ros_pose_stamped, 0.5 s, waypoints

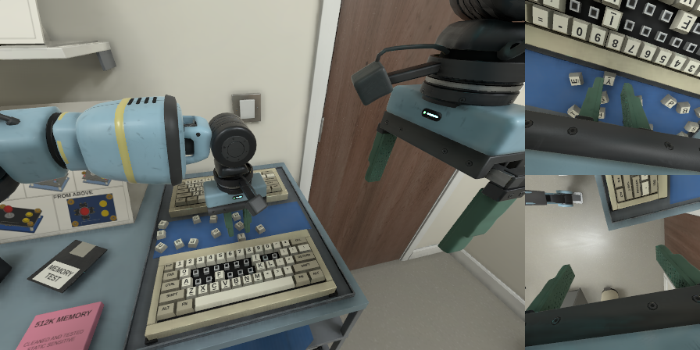R 389 -175 232, 0 0 -100, 97 22 0, 110. L 506 51 49, 0 0 -100, -30 96 0, 25. Camera 199 0 401, 82 0 -57, 0 -100 0
right_pose: {position: {x: 0.3886, y: -0.1752, z: 0.2324}, orientation: {x: -0.623, y: -0.782, z: 0.001, w: 0.002}}
right_gripper: {position: 0.1097}
left_pose: {position: {x: 0.5059, y: 0.0513, z: 0.0493}, orientation: {x: 0.150, y: -0.989, z: -0.001, w: 0.001}}
left_gripper: {position: 0.0250}

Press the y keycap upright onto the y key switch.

right_pose: {position: {x: 0.3886, y: -0.1748, z: 0.2313}, orientation: {x: -0.623, y: -0.782, z: 0.001, w: 0.002}}
left_pose: {position: {x: 0.5103, y: 0.0482, z: 0.0413}, orientation: {x: 0.151, y: -0.989, z: 0.000, w: -0.002}}
